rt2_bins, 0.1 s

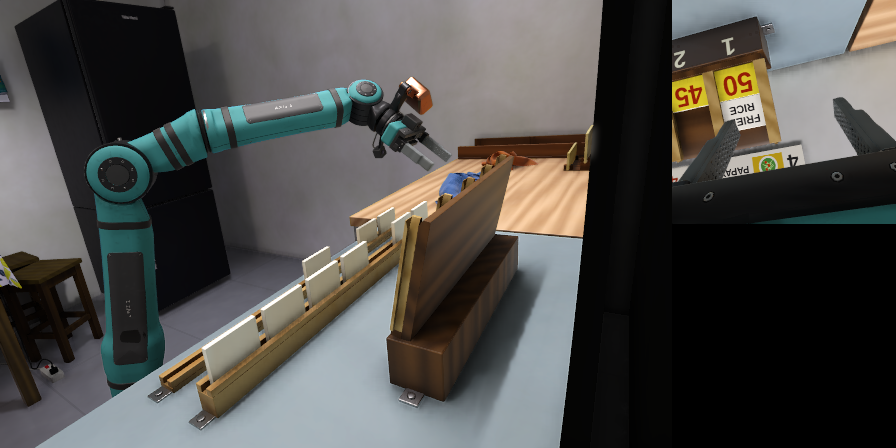R 570 561 225, 78 7 -62, -9 100 0, 96. Camera 980 -239 373, -65 70 -30, 76 65 -11

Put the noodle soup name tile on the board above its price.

0 114 139 116 128 122 128 31
